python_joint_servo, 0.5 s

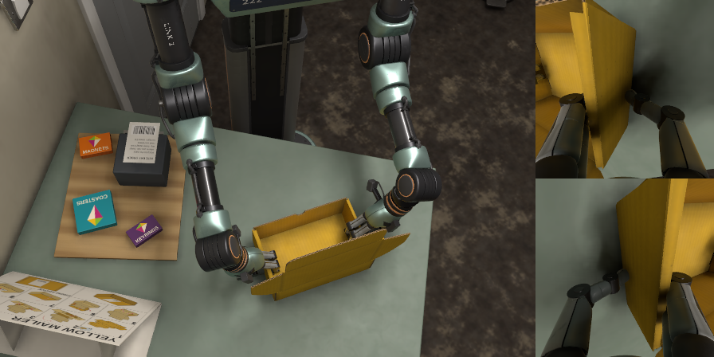R joints 13 -3 65 20 -81 -98, 470 -124 19, -4 39 -92, -8 92 39, 2, tips 0 -2 139, 12 17 145, -12 18 146. L joints 2 -3 80 21 -80 -86, 435 117 27, 5 -41 -91, -12 90 -42, 6, tips 0 8 142, 12 -15 145, -12 -15 145. Torso joints 881. Base. Camera 843 -203 1278, -43 10 -90, 20 98 1
right.servo_j([0.235, -0.048, 1.137, 0.354, -1.415, -1.709])
right.gripper.move(0.002)
right.move_thumb(0.000, -0.002, 0.139)
right.move_index(0.012, 0.017, 0.145)
right.move_middle(-0.012, 0.018, 0.146)
left.servo_j([0.039, -0.059, 1.398, 0.374, -1.390, -1.501])
left.gripper.move(0.006)
left.move_thumb(0.000, 0.008, 0.142)
left.move_index(0.012, -0.015, 0.145)
left.move_middle(-0.012, -0.015, 0.145)
torso.move(0.881)
base.move(0.000, 0.000, 0.000)

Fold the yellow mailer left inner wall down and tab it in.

right.servo_j([0.246, -0.048, 1.098, 0.357, -1.399, -1.713])
right.gripper.move(0.000)
right.move_thumb(0.000, 0.015, 0.129)
right.move_index(0.012, -0.002, 0.137)
right.move_middle(-0.012, -0.007, 0.136)
left.servo_j([0.064, -0.024, 1.293, 0.454, -1.324, -1.547])
left.gripper.move(0.000)
left.move_thumb(0.000, -0.014, 0.130)
left.move_index(0.012, 0.003, 0.137)
left.move_middle(-0.012, 0.008, 0.136)
